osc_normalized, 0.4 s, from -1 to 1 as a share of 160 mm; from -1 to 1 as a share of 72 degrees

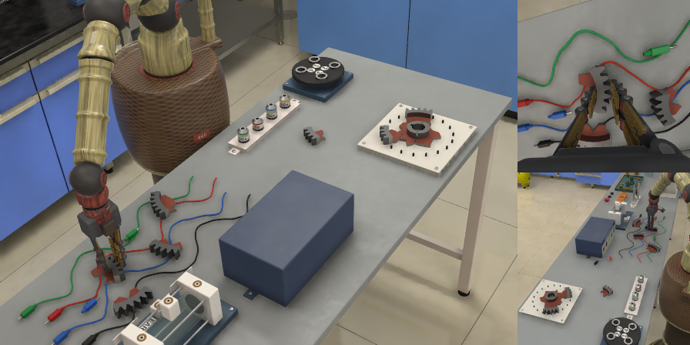R 562 -476 32, -1 0 -100, -15 99 0, 28. Base. Camera 1887 -788 1304, -68 40 -62, 55 83 -7

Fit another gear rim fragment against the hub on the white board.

[-0.002, -0.002, 0.100, -0.002, -0.006, -0.001, 0.66, 0.000, 0.000, 0.000]
